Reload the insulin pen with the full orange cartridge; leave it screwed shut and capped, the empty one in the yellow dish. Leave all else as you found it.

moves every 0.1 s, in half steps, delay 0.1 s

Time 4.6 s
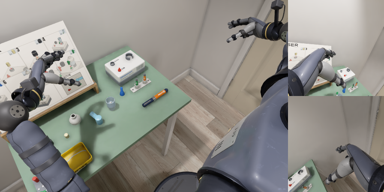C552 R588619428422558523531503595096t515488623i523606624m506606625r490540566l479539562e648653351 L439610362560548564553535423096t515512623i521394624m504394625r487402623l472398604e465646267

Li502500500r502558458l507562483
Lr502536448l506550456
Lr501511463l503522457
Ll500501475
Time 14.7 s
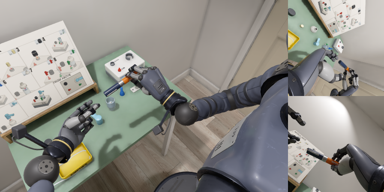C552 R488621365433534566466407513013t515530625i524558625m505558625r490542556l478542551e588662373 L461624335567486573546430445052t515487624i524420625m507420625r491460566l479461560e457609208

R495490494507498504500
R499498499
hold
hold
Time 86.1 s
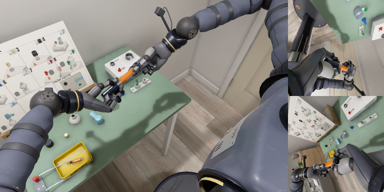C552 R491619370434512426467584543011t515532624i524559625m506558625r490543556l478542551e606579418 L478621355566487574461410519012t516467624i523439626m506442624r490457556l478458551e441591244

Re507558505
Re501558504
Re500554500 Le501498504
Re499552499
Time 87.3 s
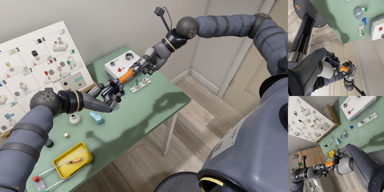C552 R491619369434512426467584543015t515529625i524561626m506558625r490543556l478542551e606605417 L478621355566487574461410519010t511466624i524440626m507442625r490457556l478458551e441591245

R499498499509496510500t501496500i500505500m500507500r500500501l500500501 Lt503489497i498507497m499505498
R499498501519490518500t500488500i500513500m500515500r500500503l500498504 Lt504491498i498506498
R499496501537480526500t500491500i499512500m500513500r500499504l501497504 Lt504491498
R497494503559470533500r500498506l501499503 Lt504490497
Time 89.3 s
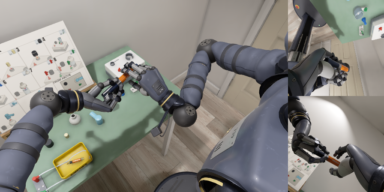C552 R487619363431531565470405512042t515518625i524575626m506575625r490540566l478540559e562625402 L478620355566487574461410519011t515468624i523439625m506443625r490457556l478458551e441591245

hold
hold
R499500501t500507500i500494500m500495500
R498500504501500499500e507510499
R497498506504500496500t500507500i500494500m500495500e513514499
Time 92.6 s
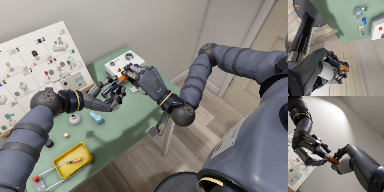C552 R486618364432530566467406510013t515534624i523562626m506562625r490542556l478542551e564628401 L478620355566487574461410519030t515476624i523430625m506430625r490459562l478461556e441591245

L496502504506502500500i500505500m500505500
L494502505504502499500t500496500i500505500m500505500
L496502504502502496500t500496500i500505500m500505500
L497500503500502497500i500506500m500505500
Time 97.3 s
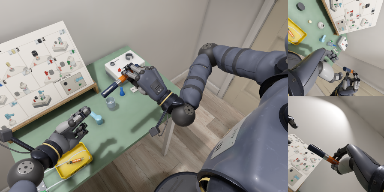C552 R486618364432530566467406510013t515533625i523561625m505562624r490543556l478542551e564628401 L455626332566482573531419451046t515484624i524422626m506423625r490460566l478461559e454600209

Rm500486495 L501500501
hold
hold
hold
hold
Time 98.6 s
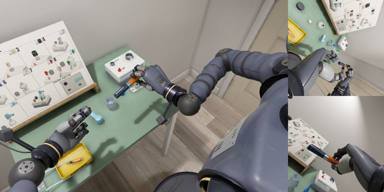C552 R494640379444563554450422538013t515533625i524561625m505562625r490543556l478542551e587635404 L455626332566482573531419451046t515484624i524422626m506423625r490460566l478461559e454600209

R542580564464508473500e574480519
R551580559464508473500e574476516
R563580551466510474500e574474513
R569580546467510473500
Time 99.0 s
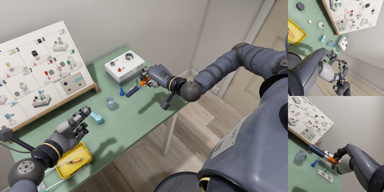C552 R505658391462584538440446559013t515533625i524561625m505562625r490543556l478542551e603630408 L456626332566482573531419451046t515484624i524422626m506423625r490460566l478461559e454600209

R564580547467510470500
R554580551467510470500
R538580544467510470500
R522578534469510472500m500485493e500488506
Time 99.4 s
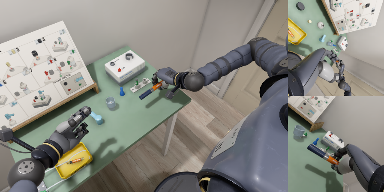C552 R518676401484597518436476573013t515533625i524562625m505562625r490543556l478542551e614625409 L456626332566482573531419451046t515484624i524422626m506423625r490460566l478461559e454600209

R508570517473510473500
R498560507478508479500
R499546501487504485500 L500500500
R500530500493502493500
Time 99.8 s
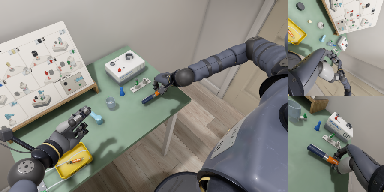C552 R519690403500600502438498579013t515533625i524561625m506562625r490543556l478542551e610626409 L455626332566482573531419451046t515484624i524422626m506423625r490460566l478461559e454600209

R500518500
R500510500
R500504500
hold
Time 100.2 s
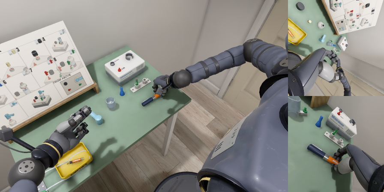C552 R519692403501600501439500579013t515533625i524561625m506562625r490543556l478542551e609627409 L455626332566482573531419451046t515484624i524422626m506423625r490460566l478461559e454600209

R500500500
hold
Rt504528488i498486495m499488494
R501500499500502500500t501510497i499495498m500496498
R501500499500504500500t500499500i500501500m500501500
R500500500500502500500t500498500i500502500m500502500
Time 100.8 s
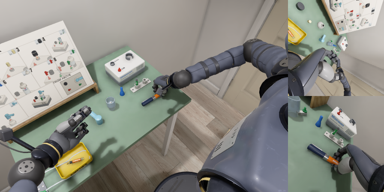C552 R519692403501600501440500580016t515532625i524563625m506563625r490543556l478542551e609628409 L456626332566482573531419451046t515484624i524422626m506423625r490460566l478461559e454600209

R500500500500498500500t500497500i500503500m500503500
R500500500500496500500t500497500i500504500m500504500
R500498500t500487499i500511500m500511500r500500503l500499504
R500484500t500480499i500515500m500515500r500499504l500499503
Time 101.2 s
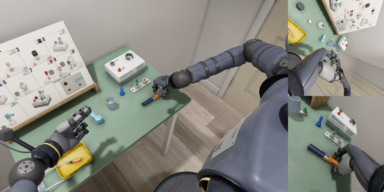C552 R519692403501600501438500579028t515526625i524569626m506569625r490543556l478541552e609627409 L456626332566482573531419451046t515484624i524422626m506423625r490460566l478461559e454600209

R501468501499500501500t500486500i500511500m500510500r500498507l501498506
R507448507492500510500t500495500i500505500r500499504l500500503
R515434516485500519500r500501503l500500503e553450511
R524426524476500530500r500500502e582432507
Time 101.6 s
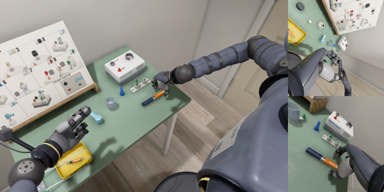C552 R520682404494600496438500579051t515513624i524579626m506579625r490541563l478540557e615621410 L455626332566482572531419451046t515484624i524422626m506423625r490460566l478461559e454600209

R530424530471500537500t500501500r500500502l501500502
R528432528471500537500
R523440525474500531500r500499501
R516458518481500523500r500499501l500499501
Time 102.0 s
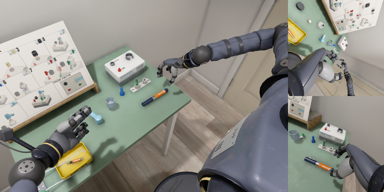C552 R525667409470592476438500579050t515514624i524579626m506579625r490541565l479540559e634607409 L456626332566482572531419451046t515484624i524422626m506423625r490460566l478461559e454600209

R509474510489500515500
R504490504495500507500r500500501
hold
Rl501500500
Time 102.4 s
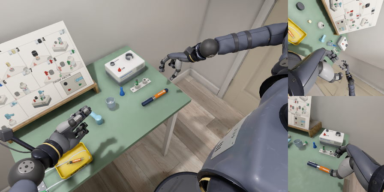C552 R526664410463589472438500579050t515514624i524579626m506579625r490540566l478539559e638603407 L456626332566482573531419451046t515484624i524422626m506423625r490460566l478461559e454600209

R500500500
hold
hold
hold
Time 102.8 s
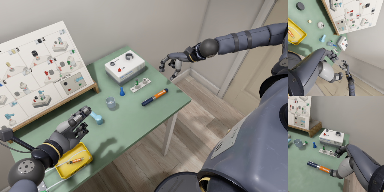C552 R526664410463589472438500579050t515514624i524579626m506579625r490540566l479539559e638603407 L456626332566482573531419451046t515484624i524422626m506423625r490460566l478461559e454600209

hold
hold
hold
hold
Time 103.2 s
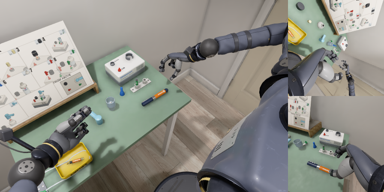C552 R526664410463589472438500579050t515514624i524579626m506579625r490540566l479539559e638603407 L456626332566482573531419451046t515484624i524422626m506423625r490460566l478461559e454600209

done
